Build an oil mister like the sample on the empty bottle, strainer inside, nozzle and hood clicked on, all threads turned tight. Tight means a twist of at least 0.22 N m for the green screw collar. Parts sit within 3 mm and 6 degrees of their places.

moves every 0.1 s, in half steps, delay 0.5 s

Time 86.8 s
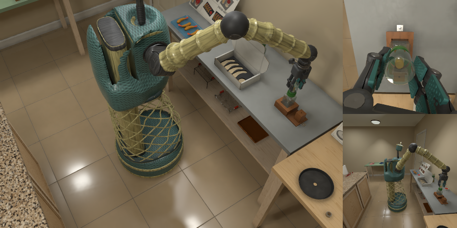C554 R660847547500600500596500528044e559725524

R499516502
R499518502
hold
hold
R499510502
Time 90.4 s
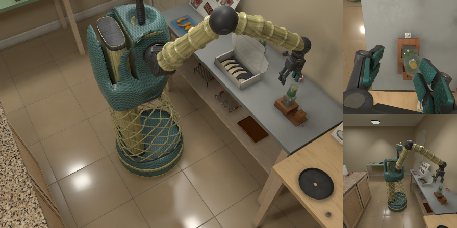C554 R648833548499600500596500528066e547717522

hold
hold
hold
hold
hold
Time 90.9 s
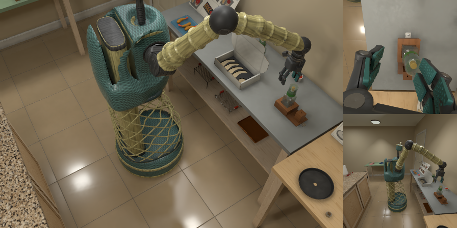C554 R648833548500600500596500528066e547717522

done
